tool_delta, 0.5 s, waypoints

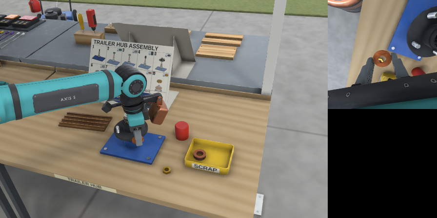R -131 705 812, 0 100 0, -24 0 97, 40. Base. Camera 863, -3 59 81, 100 6 0

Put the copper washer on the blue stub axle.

R507612451499500436491 B500500500
